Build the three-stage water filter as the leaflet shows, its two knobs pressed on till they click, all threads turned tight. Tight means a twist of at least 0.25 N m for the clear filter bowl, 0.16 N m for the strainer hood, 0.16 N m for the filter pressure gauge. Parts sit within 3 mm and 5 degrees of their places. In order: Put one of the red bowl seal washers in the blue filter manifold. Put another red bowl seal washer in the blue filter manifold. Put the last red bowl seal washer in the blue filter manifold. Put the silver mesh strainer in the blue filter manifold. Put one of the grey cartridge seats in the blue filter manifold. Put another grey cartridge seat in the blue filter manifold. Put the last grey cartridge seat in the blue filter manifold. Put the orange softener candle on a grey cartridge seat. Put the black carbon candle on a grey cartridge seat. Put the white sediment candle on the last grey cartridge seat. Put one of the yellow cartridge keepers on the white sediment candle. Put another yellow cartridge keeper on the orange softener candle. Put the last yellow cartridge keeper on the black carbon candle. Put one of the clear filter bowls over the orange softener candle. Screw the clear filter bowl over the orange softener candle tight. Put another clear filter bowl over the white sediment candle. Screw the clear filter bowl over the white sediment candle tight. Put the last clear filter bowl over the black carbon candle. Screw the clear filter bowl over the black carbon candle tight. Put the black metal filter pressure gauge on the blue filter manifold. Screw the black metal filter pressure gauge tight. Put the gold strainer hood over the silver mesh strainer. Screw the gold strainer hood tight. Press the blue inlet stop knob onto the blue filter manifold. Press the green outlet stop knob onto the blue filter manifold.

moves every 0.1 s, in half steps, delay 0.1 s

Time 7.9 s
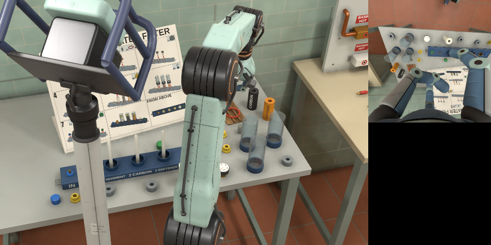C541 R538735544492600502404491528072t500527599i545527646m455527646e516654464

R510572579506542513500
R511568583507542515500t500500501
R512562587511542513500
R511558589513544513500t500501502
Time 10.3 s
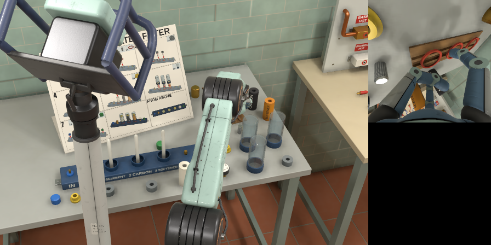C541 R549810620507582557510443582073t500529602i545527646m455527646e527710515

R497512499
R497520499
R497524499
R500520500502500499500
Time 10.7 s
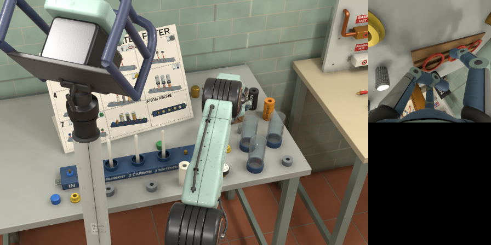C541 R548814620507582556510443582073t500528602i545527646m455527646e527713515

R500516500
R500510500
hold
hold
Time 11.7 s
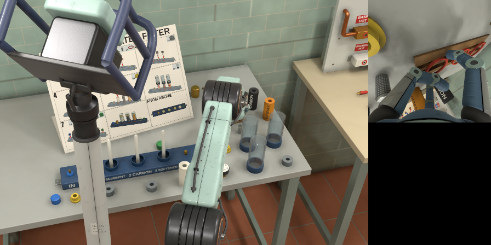C541 R548816620507582557510442581060t500529602i537522647m463522647e527714516

Ri491495500m509495500
Ri491494500m509494500
Ri490495500m510495500
Ri490496499m510496499
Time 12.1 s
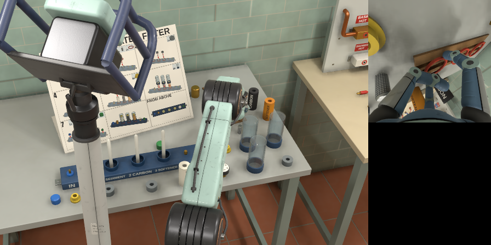C541 R548816620507582557510442581055t500528602i534518649m466518649e527714516

hold
hold
R500482500500506500500
R497460499498516501500
R496438495498528501500
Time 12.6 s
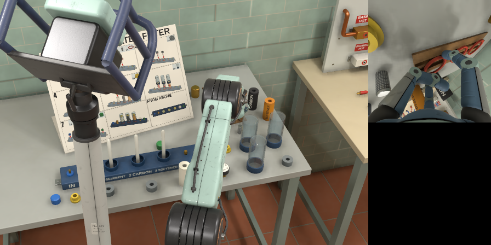C541 R548812620510582557515443580054t500529602i534517649m466517649e525711515

R496428489500536500500
R495436479500544500500
R495454468498552501500
R495462455499556498500
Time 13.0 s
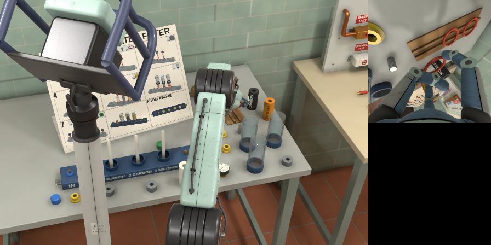C541 R548799615527582550540443572054t500529602i534517649m465517649e519700512

R496458438499558498500
R495444428499560498500
R495426430500560500500
R494420432498560501500
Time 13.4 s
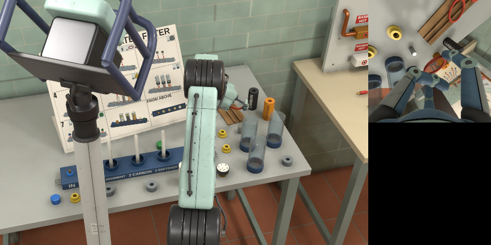C541 R547786601546581535566442548054t500529602i534517649m465517649e512688506

R495418428497562499500
R495432423497558499500
R495450422498554501500
R495470430498546501500
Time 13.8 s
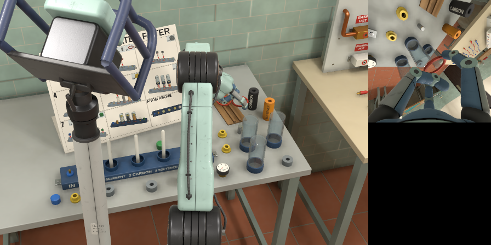C541 R546771584557581513580442516054t500529602i534517649m465517649e509679499

R495486449496530501500
R496496470496516501500
R498500488498508501500
hold
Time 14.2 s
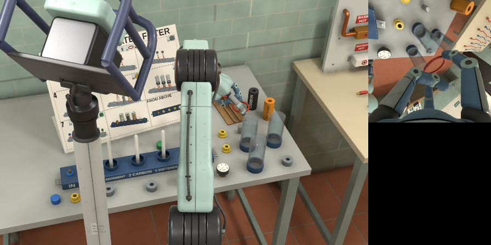C541 R545769576557582503582443504054t500528602i534517649m466517649e508677497

hold
hold
hold
B500498504
B500495511
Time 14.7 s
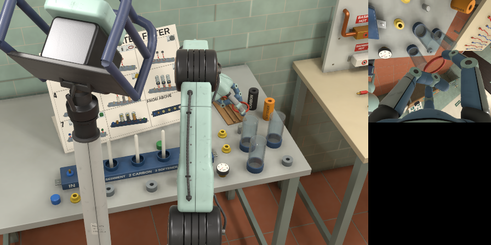C541 R544769577557582503582443505054t500529602i534517649m466517649e508677497

R502500499 B499492519
B499489527
B499486534
B500483542
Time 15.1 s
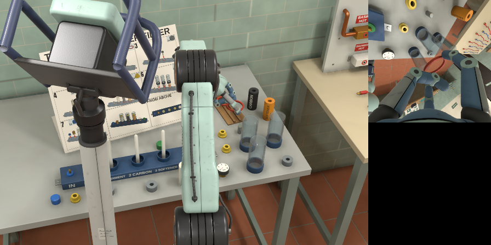C541 R538769578557582508581443511054t500529602i534517649m466517649e508677496

B500480548
B500477554
B499475560
B499473565
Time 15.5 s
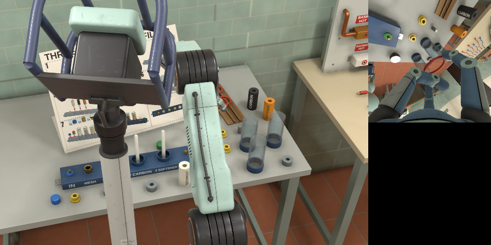C541 R523769581555582517578443524054t500529602i534517649m466517649e507677496

B500471569
B500469574
B500468577
B500467579
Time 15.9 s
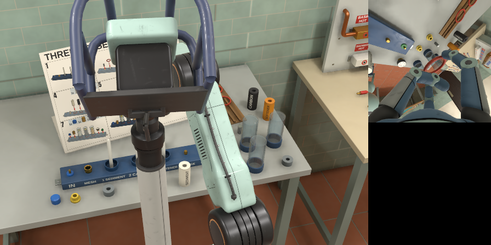C541 R503769581550582529571443541054t500529602i534517649m466517649e507677494

B500467580
B500466583
B500466582
B500466582
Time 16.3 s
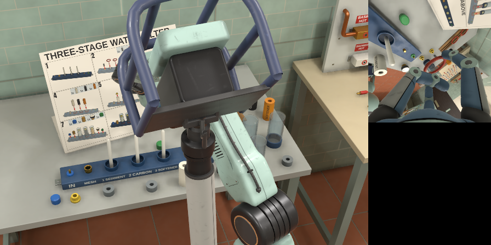C541 R481769575541582540559443557054t500528602i534517649m466517649e506677492

B500467580
B500467578
B500468576
B500470572
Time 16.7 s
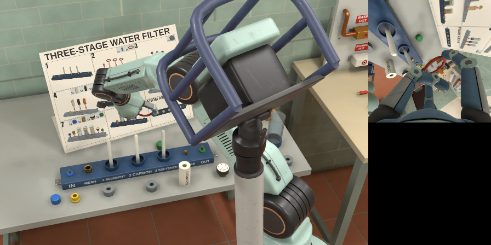C541 R462769565530582549543443570054t500529602i534517649m466517649e507677490

B500473566
B500475562
B499477556
B499479551
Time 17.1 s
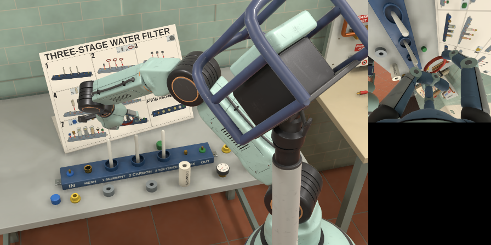C541 R449769554520582554529443577054t500528602i534517649m466517649e507677489

B499481544
B500484537
B500488530
B500491523
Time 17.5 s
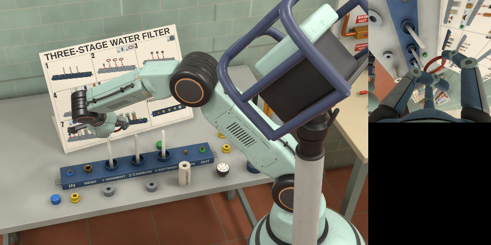C541 R442769546514582556520443580054t500529602i534517649m466517649e507677488

B499494514
B499497506
hold
hold
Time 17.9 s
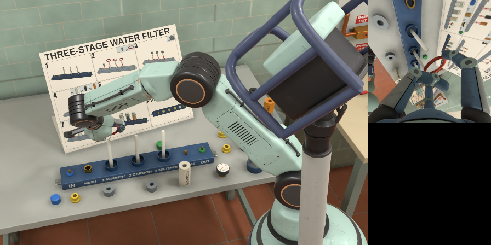C541 R441769544512582556518443580054t500529602i534517649m466517649e508677488

R495518497
R492538494500498500500
R489560493
R489578493
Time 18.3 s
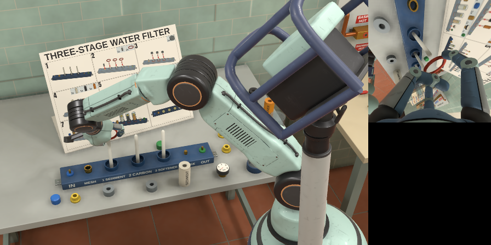C541 R440777543512582556517443580054t500529602i534517649m466517649e504681488

R492594496
R497598499
R501588502
R501576504
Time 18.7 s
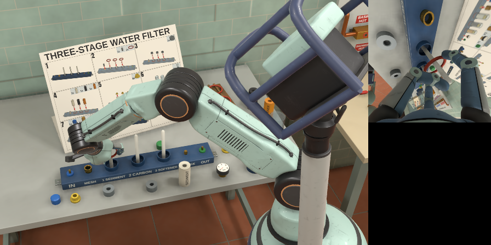C541 R439797543512582556517443580054t500529602i534517649m466517649e497692490

R502556506
R502536506
R501516504
hold
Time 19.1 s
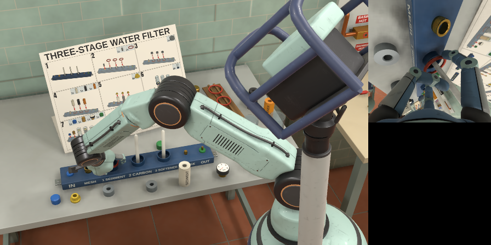C541 R439806544512582556517443580054t500528602i534517649m466517649e494697491

hold
R501506502
R499514504
R499518504
R499516503
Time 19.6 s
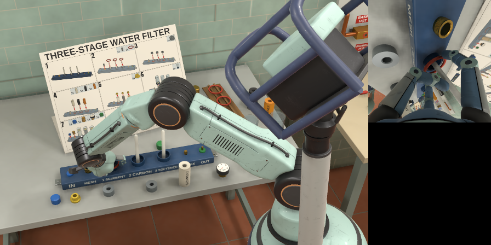C541 R439808545512582556517443580054t500529602i534517649m466517649e494699492

R500510500
hold
hold
Ri510506500m490506500
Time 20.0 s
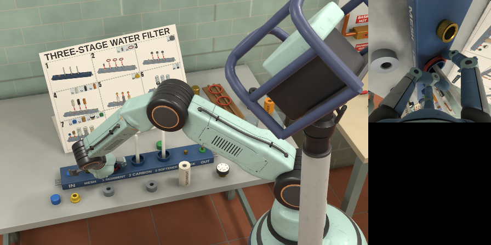C541 R439810545512582556517443580054t500529602i534517649m466517649e493699492

Ri513507501m487508501
Ri514508501m486508501
Ri510507499m490506499
Ri503504498m498503498
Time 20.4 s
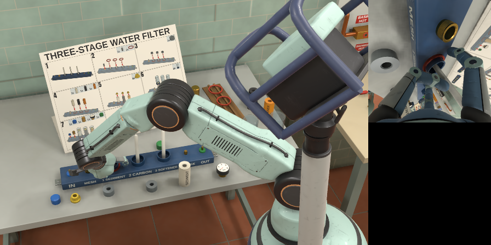C541 R439810545512582556517443580075t500529602i547524650m452525650e493699492

Ri500502498
Ri497500498m503500498
hold
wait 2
R500480500500498500500
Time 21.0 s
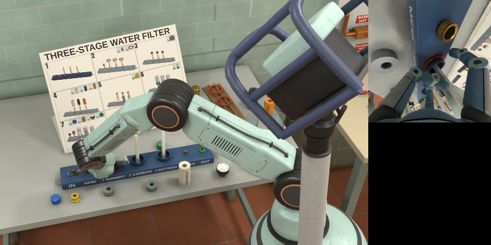C541 R439810545512582556517443580073t500529602i545526647m455526647e493699492

R500456500
R500426500500496500500
R501408502500496500500
R504396507500494500500
